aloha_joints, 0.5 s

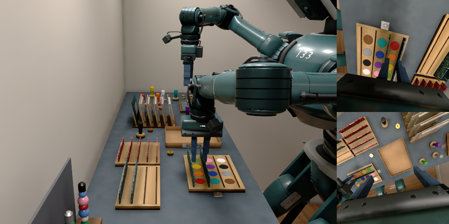R joints 127 47 -110 111 -64 89 -110, 400 -195 241, -1 -1 -100, -17 -98 1, 110. L joints 97 30 -105 114 91 -76 -6, 383 75 70, 1 -1 -100, 100 1 1, 20. Torso joints 342. Base. Camera 495 853 466, -2 -95 -32, -100 2 2
[1.695, 0.517, -1.839, 1.983, 1.584, -1.326, -0.109, 0.18, 2.214, 0.821, -1.920, 1.944, -1.125, 1.561, -1.926, 1.00, 0.342, 0.000, 0.000, 0.000]

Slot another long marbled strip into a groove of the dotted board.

[1.651, 0.513, -1.813, 1.602, 1.638, -1.365, -0.486, 0.18, 2.211, 0.822, -1.922, 1.947, -1.128, 1.557, -1.925, 1.00, 0.344, 0.000, 0.000, 0.000]
